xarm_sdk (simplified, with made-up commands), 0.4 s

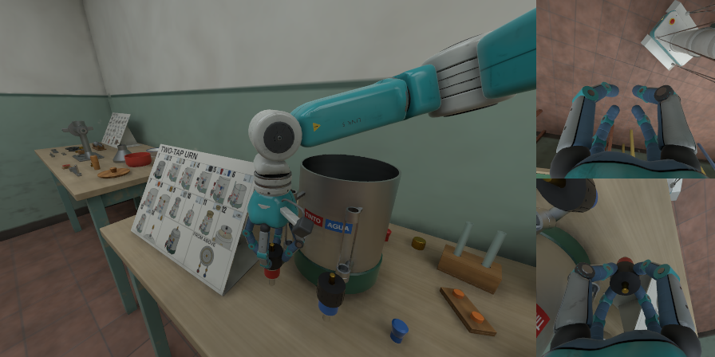R 407 -204 140, 0 0 -100, 76 65 0, 34, tips 0 -24 123, 23 0 123, 0 24 123, -25 0 123. L 354 354 331, 0 -1 -100, -10 -100 1, 30, tips 0 22 123, 22 0 123, 0 -22 123, -22 0 123. Base. Camera 157 -47 397, 80 -48 -35, -51 -86 0
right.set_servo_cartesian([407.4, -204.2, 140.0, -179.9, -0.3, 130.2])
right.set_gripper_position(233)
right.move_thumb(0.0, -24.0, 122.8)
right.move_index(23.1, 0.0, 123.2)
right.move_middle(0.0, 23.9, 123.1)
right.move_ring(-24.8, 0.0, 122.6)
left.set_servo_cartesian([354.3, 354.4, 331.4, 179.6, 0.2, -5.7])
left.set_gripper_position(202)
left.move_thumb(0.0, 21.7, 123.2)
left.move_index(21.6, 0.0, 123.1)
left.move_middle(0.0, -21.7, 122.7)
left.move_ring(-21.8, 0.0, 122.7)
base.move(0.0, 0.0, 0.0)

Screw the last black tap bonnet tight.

right.set_servo_cartesian([407.0, -204.3, 140.6, -179.9, -0.4, 90.5])
right.set_gripper_position(133)
right.move_thumb(0.0, -12.0, 117.8)
right.move_index(5.0, 0.0, 115.1)
right.move_middle(0.0, 4.7, 115.0)
right.move_ring(-7.8, 0.0, 115.6)
left.set_servo_cartesian([354.0, 354.2, 331.6, 179.6, 0.2, -5.7])
left.set_gripper_position(205)
left.move_thumb(0.0, 22.2, 122.7)
left.move_index(21.7, 0.0, 123.1)
left.move_ring(-21.7, 0.0, 122.8)
base.move(0.1, 0.0, 0.0)
